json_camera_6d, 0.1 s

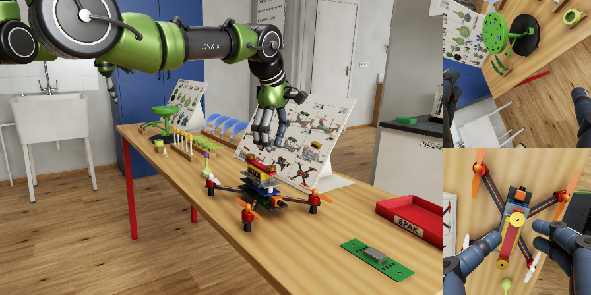R 121 -11 718, -1 97 25, -67 18 -72, 36, tips 0 -27 145, 12 26 146, -12 26 146. L -390 -248 1177, 22 48 85, -21 87 -44, 126, tips 0 75 145, 12 -74 147, -12 -74 147. Base. Camera 1148, -1 -96 -27
{"right": {"position": [0.121, -0.011, 0.718], "rotation": [0.740, 0.175, -0.650, -0.673, 0.183, -0.717], "gripper": 0.036, "thumb": [0.000, -0.027, 0.145], "index": [0.012, 0.026, 0.146], "middle": [-0.012, 0.026, 0.146]}, "left": {"position": [-0.390, -0.248, 1.177], "rotation": [0.954, 0.079, -0.288, -0.206, 0.873, -0.442], "gripper": 0.126, "thumb": [0.000, 0.075, 0.145], "index": [0.012, -0.074, 0.147], "middle": [-0.012, -0.074, 0.147]}, "base": [0.000, 0.000, 0.000]}

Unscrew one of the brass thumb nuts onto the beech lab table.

{"right": {"position": [0.121, -0.003, 0.719], "rotation": [0.734, 0.177, -0.656, -0.679, 0.180, -0.711], "gripper": 0.033, "thumb": [0.000, -0.025, 0.145], "index": [0.012, 0.024, 0.146], "middle": [-0.012, 0.024, 0.146]}, "left": {"position": [-0.389, -0.248, 1.177], "rotation": [0.954, 0.080, -0.288, -0.206, 0.873, -0.442], "gripper": 0.126, "thumb": [0.000, 0.075, 0.145], "index": [0.012, -0.074, 0.147], "middle": [-0.012, -0.074, 0.147]}, "base": [0.000, 0.000, 0.000]}
